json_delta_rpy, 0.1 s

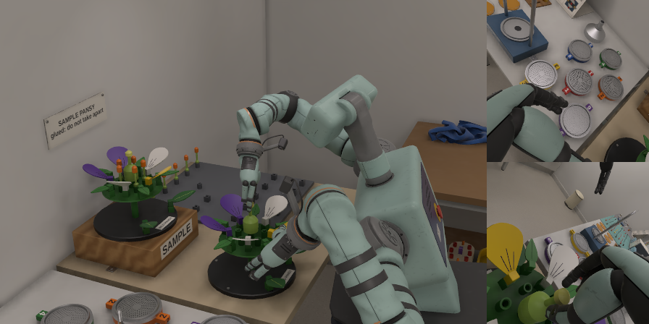R 433 33 958, 2 4 -100, -5 100 4, 16, tips 12 19 105, 13 59 105, 6 37 62. L 329 353 1038, 36 -80 -48, -52 -60 62, 81, tips 13 10 103, 18 -89 104, 3 -89 105. Base. Camera 119 1372 1680, 22 -89 -41, -97 -23 -3

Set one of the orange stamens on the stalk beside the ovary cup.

{"right": {"position": {"x": -0.5, "y": -0.1, "z": 1.5}}}
